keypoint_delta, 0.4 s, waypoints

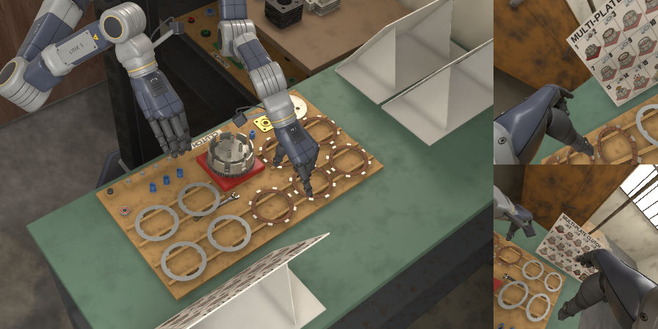R -127 940 885, 0 100 0, 61 0 -79, 96, tips 15 -12 123, 21 106 124, 4 106 125, -13 107 122, -28 104 102. L 145 1116 909, 5 100 -5, -61 7 79, 72, tips 15 12 123, 15 -105 124, 6 -44 75, -10 -40 66, -21 -39 60. Base. Camera 1303, 3 76 65, 100 -3 0

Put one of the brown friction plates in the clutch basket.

R500500500516500480485500520i494500500m502437454r503433449l508432472 L500500500503500496497500503t500500500i500500501m500500500r500500500l500500500 B500500500
